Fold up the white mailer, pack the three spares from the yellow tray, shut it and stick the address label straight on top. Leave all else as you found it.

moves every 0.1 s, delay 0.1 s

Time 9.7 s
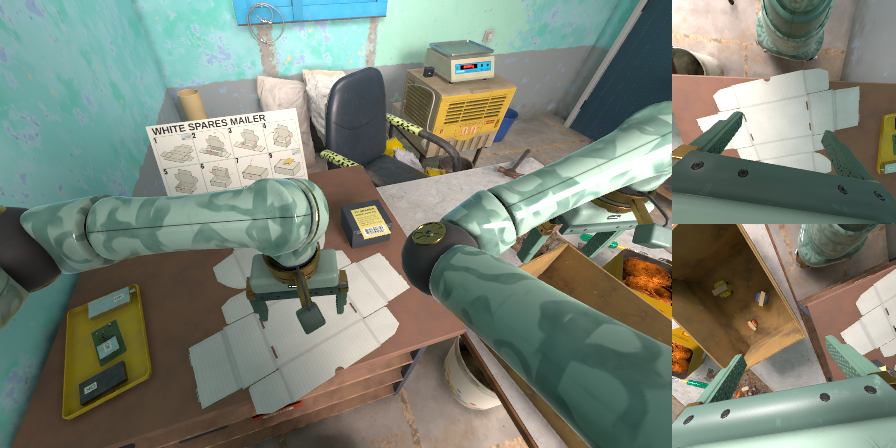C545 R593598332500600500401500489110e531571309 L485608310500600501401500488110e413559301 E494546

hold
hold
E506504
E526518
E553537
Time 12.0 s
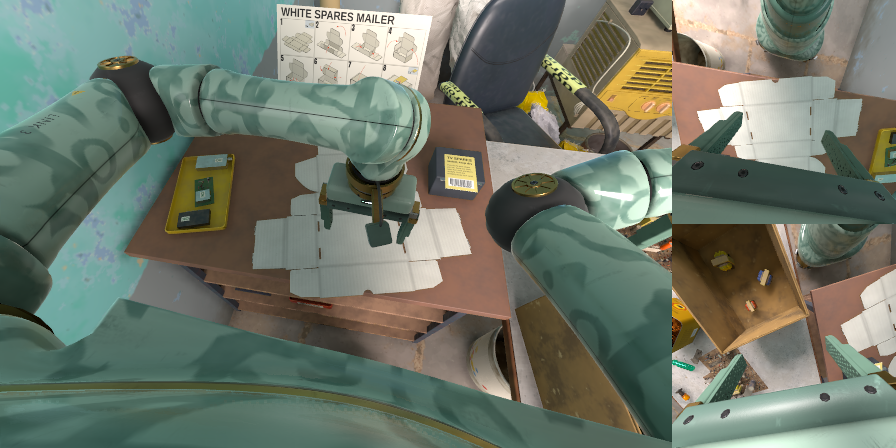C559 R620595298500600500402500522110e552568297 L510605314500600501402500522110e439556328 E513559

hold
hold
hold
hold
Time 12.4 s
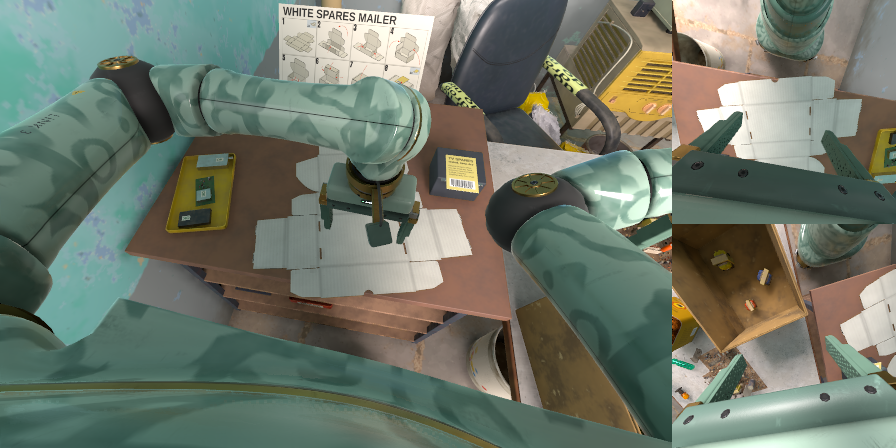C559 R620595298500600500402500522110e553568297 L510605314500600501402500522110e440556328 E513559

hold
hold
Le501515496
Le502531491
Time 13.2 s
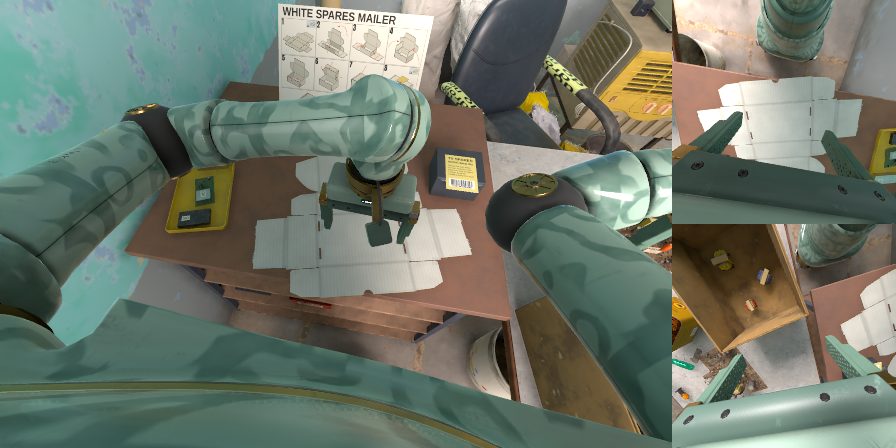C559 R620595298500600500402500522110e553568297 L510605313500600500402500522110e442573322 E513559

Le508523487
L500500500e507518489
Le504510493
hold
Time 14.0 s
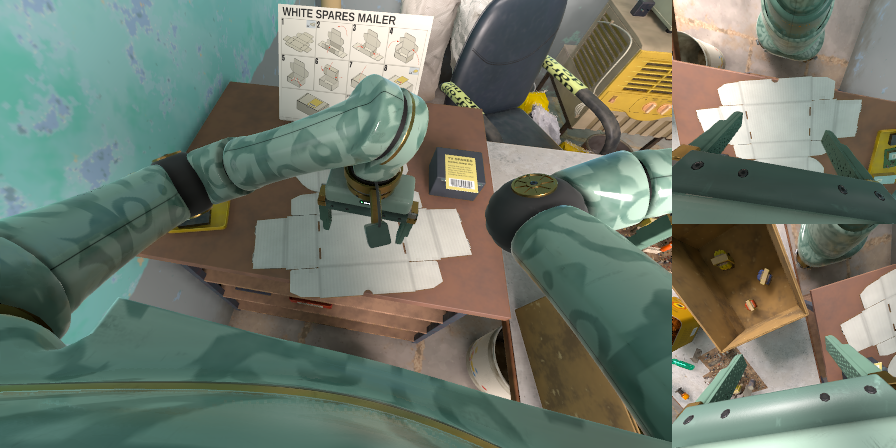C559 R620595298500600500402500522083e553569297 L507607313500600501402500518089e439582317 E513559

R499499499500500500460 L454526496499487500460e448508489
L452533496499489500465e444509481
L452539496499491501500e443508474
L452541495500493500500e446513463
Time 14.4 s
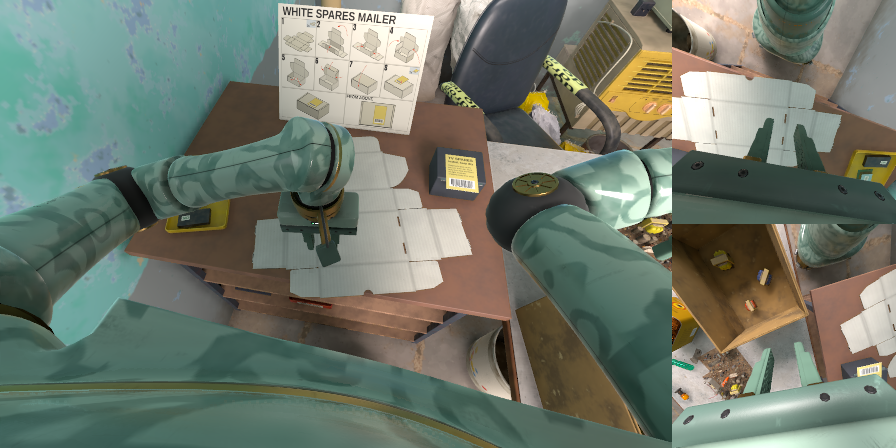C559 R620595298500600500402500522030e553568297 L487619311500600501400500501030e415586308 E513559

L455541495500495500500
L463535497500497500500
R500499500 L473526498501498500500
L485514499501498501500
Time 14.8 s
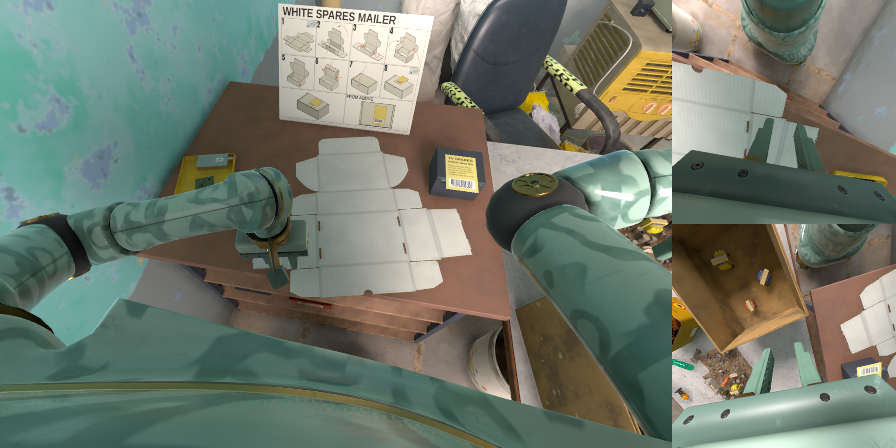C559 R620595298500600500402500522030e553568297 L470636310500600500400500494030e399591292 E513559

L495504500500499501500
hold
L501499500
hold
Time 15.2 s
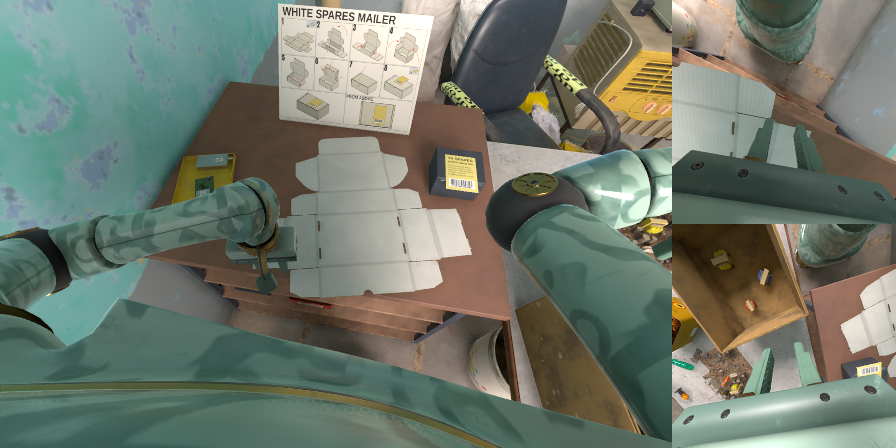C559 R620595298500600500402500522030e553568297 L467638310500600500400500493030e398591291 E513559

R501500498499500499500
R504500495498499498500
R508499490496499497500
R512498485493498495500
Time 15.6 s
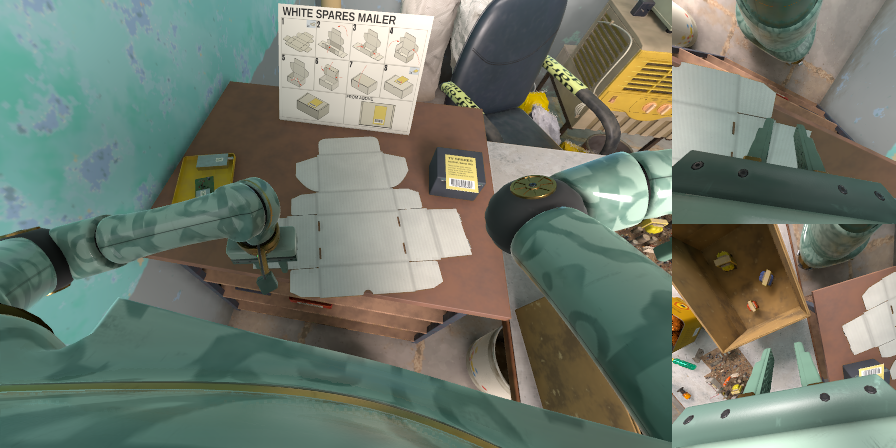C559 R621595297502600498402503521030e554570297 L467638310500600500400500493030e398591291 E513559

R515497481489497493500
R519495477487497491500
R522492473484496489500
R524489469481495487500
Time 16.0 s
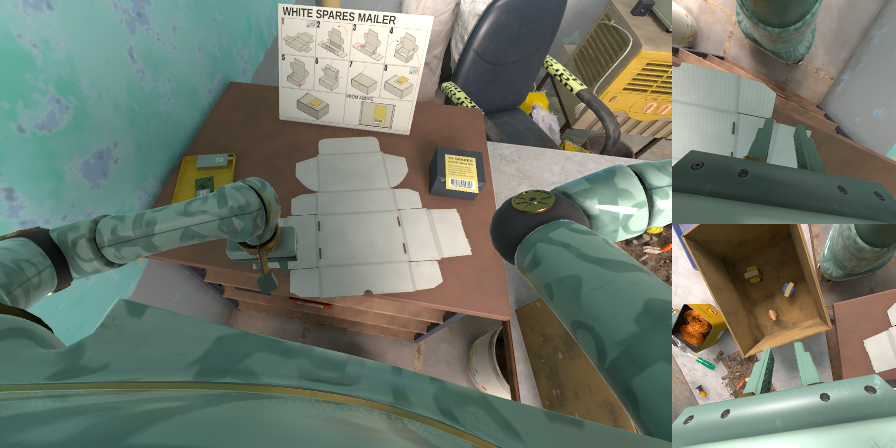C559 R629593288514597481403517516030e558576294 L467638310500600500400500493030e398591291 E513559

R526484468478494486500
R526479467475493485500
R526472469471491483500
R524466473467490482500e518533469
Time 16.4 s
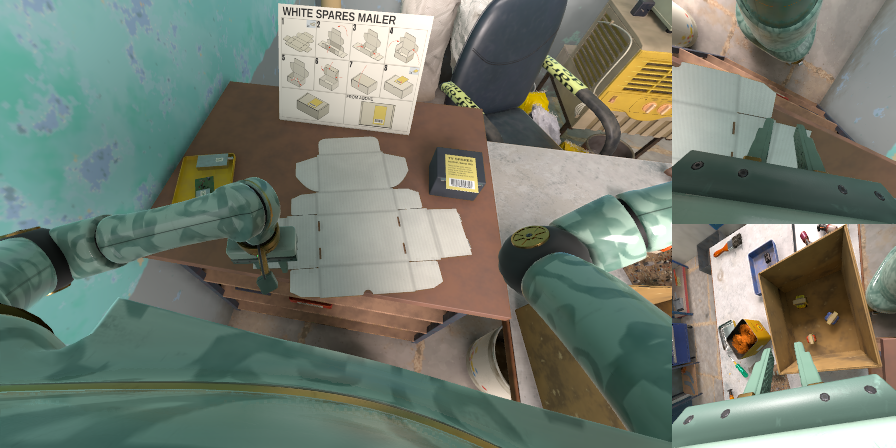C559 R640585274537580453409540496030e564588286 L467638310500600500400500493030e398591291 E513559

R521460479464490481500e520534464
R516455489461488480500e520532460
R510453501457487480500e519531456
R501454515454486479500e519528451
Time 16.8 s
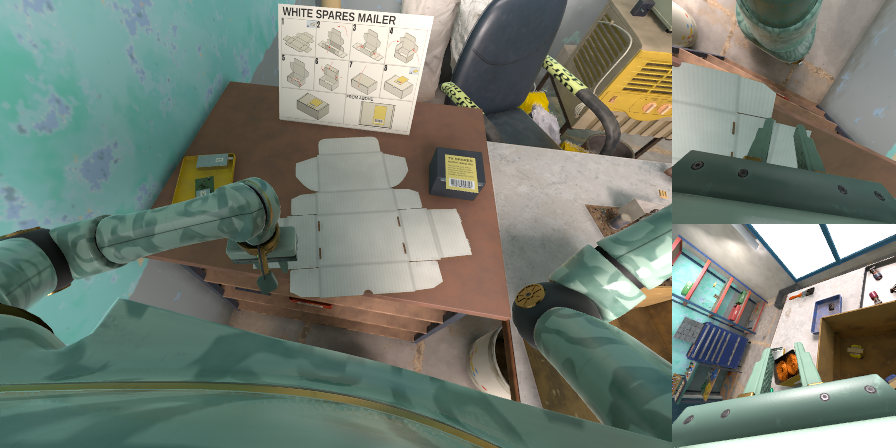C559 R648567268565530430427551455030e573601269 L467638310500600500400500493030e398591291 E513559

R491460531452484478500e519526445
R479471546449482478500e519522440
R464484559445481476500
R448494570442480472500
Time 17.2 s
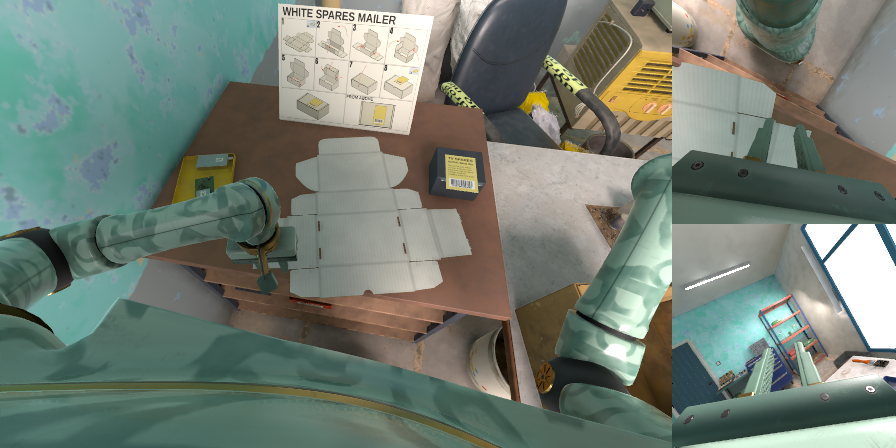C559 R641552284578459453457520412030e581610245 L467638310500600500400500493030e398591291 E513559

R435495575444481467500
R430491572452485463500e528493469
R429491566459489461500e525490484
R429499560463492460500e526488491
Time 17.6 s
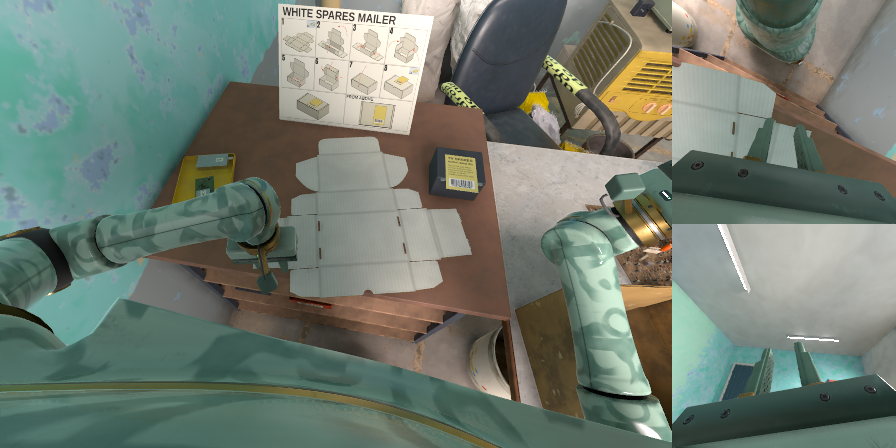C559 R613549314546414521474465410030e592609231 L467638310500600500400500493030e398591291 E513559

R428514555464494458500e528485493
R432531549465495458500e528484495
R441545543467495461500e526484497
R450552539468494467500
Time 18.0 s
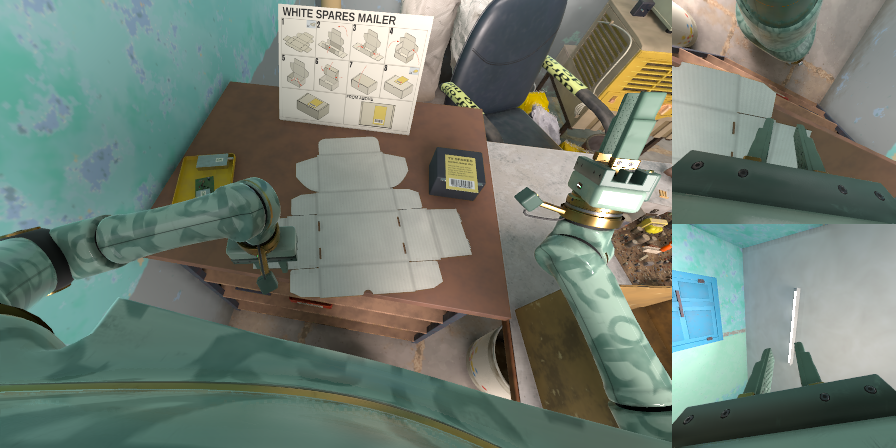C559 R582558337491426566451445432030e602603229 L467638310500600500400500493030e398591291 E513559

R457552535468493475500
R461548531468491483500
R462544527468489490500
R462542520468488493500
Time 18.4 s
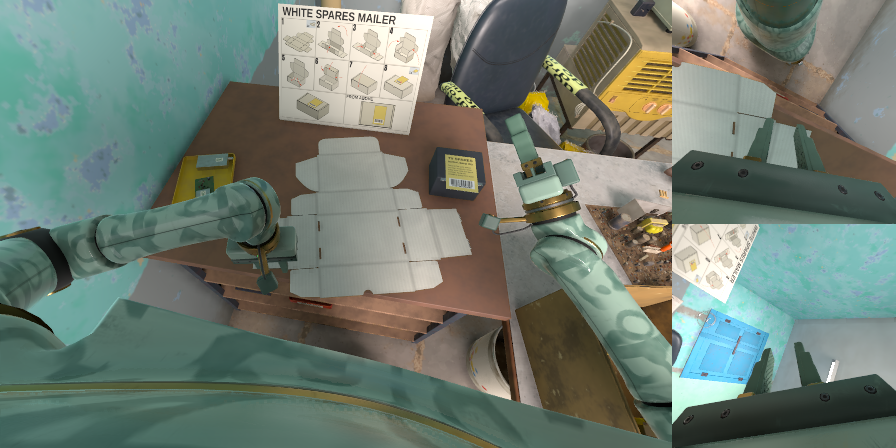C559 R563581351463470588438437453030e607598236 L467638310500600500400500493030e398591291 E513559

R464542511469489493500
R467542503469489491500e508487523
R471540495470489490500
R477540487471490488500
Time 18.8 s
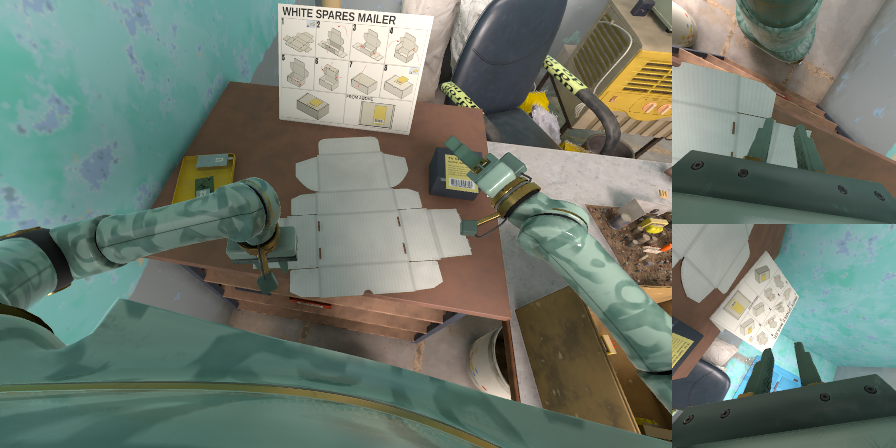C559 R548600355448516584436428474030e610593245 L467638310500600500400500493030e398591291 E513559

R484539481472491486500
R490536476473491485500
R496532473475491485500
R501528472477492484500
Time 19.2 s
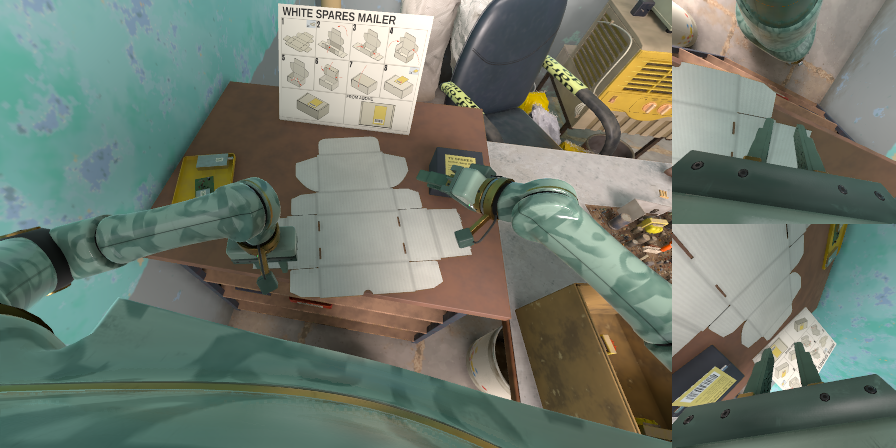C559 R542617346446558561423436493030e613587253 L467638310500600500400500493030e398591291 E513559

R507524472479492484500
R511520471481493484500
R515516472483493483500
R518512474485493483500
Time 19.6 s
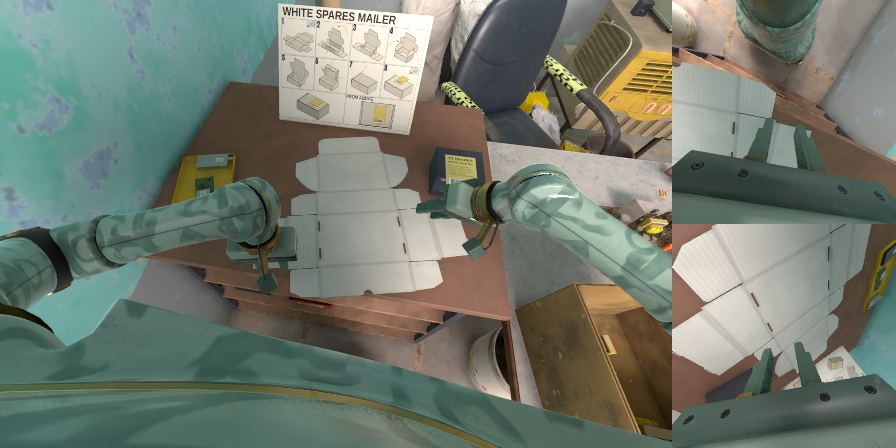C559 R546627334459584535410456501030e615581259 L467638310500600500400500493030e398591291 E513559

R519508477486494485500
R520505480488495486500
R520503482490495486500e500492507
R518501485491495488500e500494506
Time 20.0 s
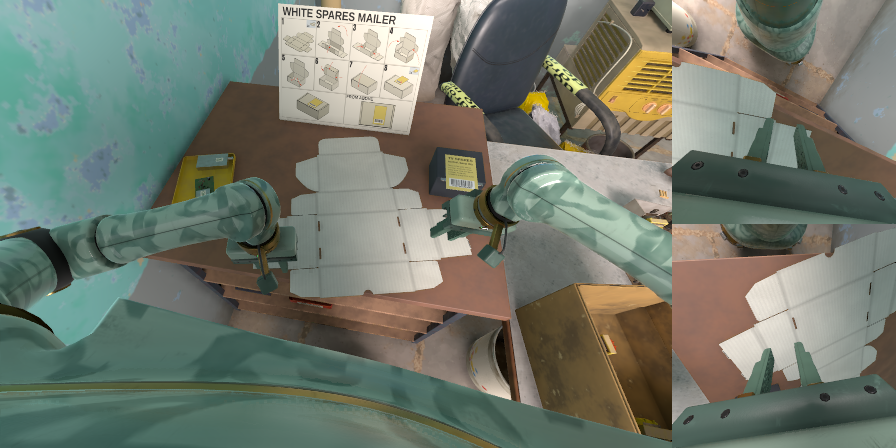C559 R555631324478596515402478499030e616576262 L467638310500600500400500493030e398590291 E513559

R516500487492496489500
R515499490494497490500
R513498492495497492500
R511498493496498494500
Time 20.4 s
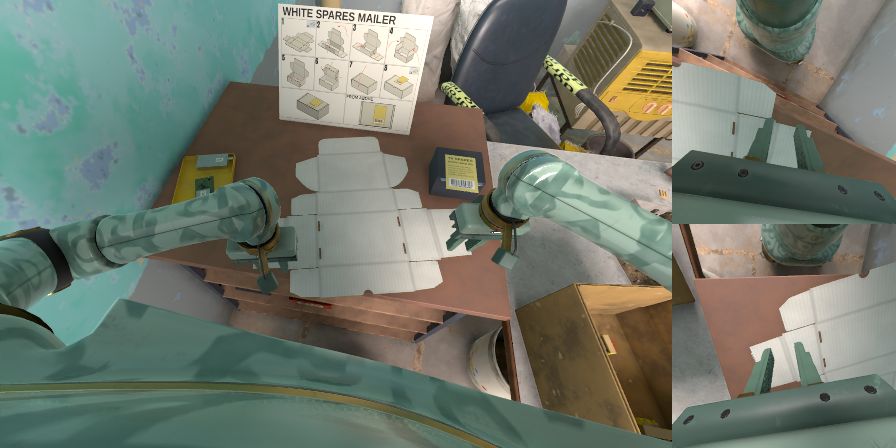C559 R562631319494600504400494495030e617573265 L467638310500600500400500493030e398591291 E513559

R508498495497498496500
R505498497498499497500
R503499499
hold
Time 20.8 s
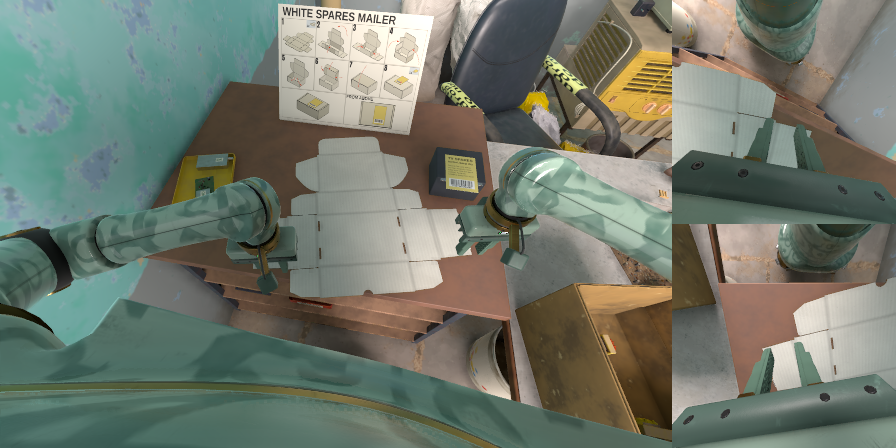C559 R565631317500600500400500493030e617571266 L467638310500600500400500493030e398591291 E513559

hold
hold
Le503509491
Le507518482
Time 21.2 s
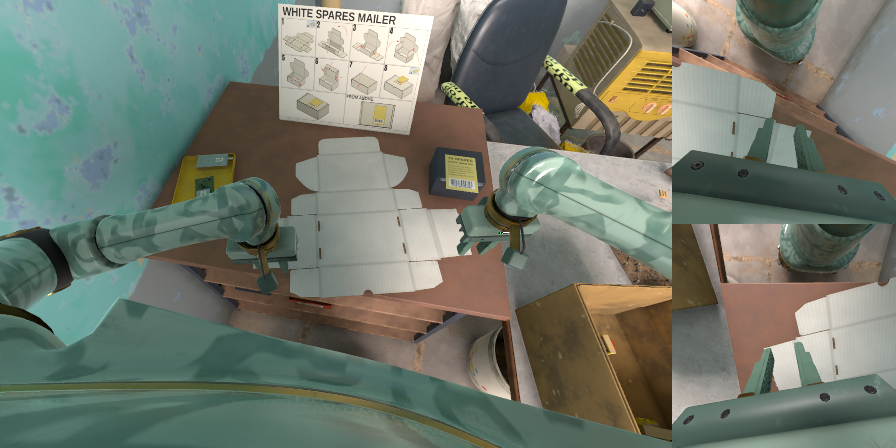C559 R566631317500600500400500493030e617571265 L467638310500600500400500493030e398592290 E513559

Le510521478
Le512521478
Le511516482
hold
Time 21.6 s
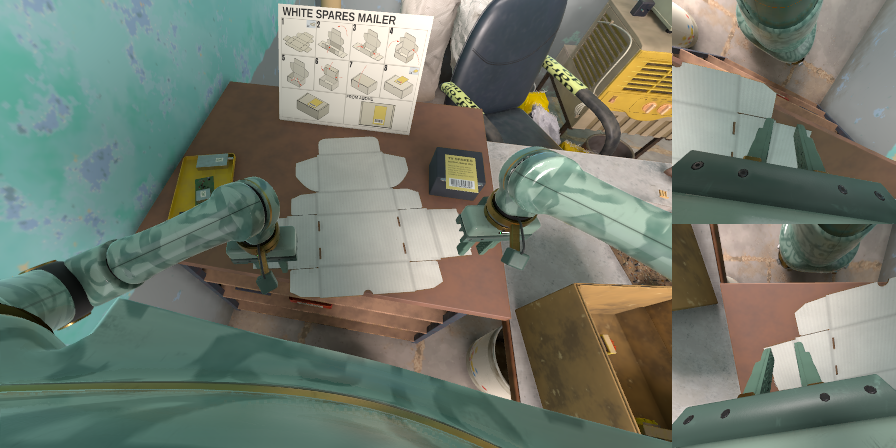C559 R566631317500600500400500493030e617571266 L467638310500600500400500493030e403600281 E513559

hold
hold
R499512499500499500470 L499509502500500500470
R498526499 L498519505
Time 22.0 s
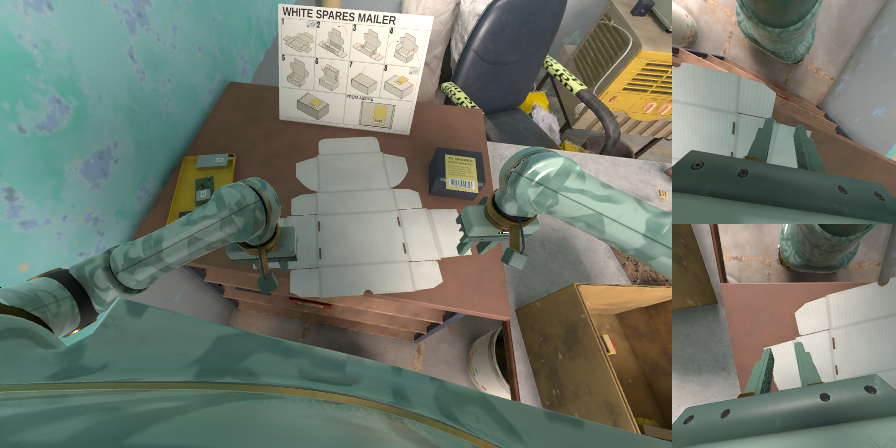C559 R565633317500600500400500492015e617572265 L467640310500600500400500492015e404601280 E513559

R498540500 L498529507500500499500
R498547500500500499500 L497533509e506511481
R498538500 L497526506
R499525500 L499516502
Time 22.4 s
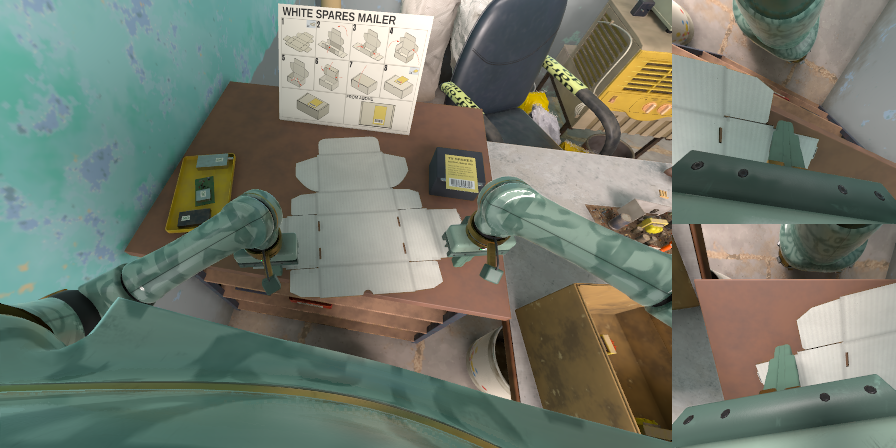C559 R564650317500600500400500492000e611581264 L466652313500600500400500492000e406605273 E513559

R500515499 L500511500
R500510499 L500508500
R500505500 L500504500
hold
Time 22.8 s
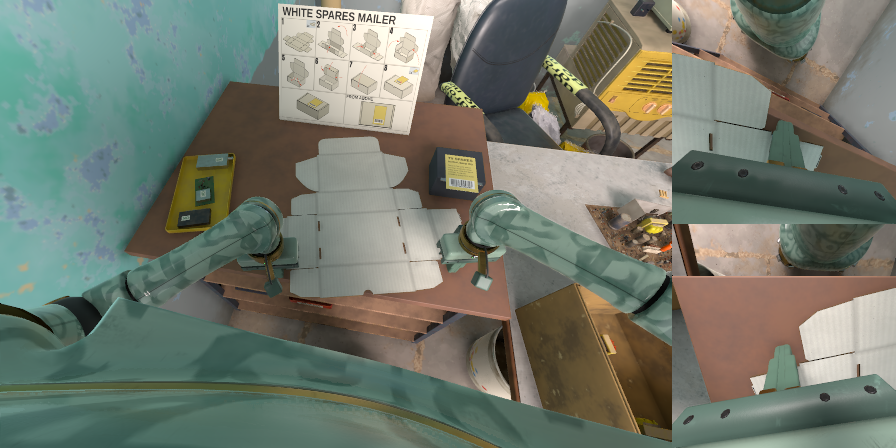C559 R564655317500600500400500492000e610583264 L466656313500600500400500493000e406606272 E513559

hold
hold
R500502499 L500502499
R500503499 L500504499
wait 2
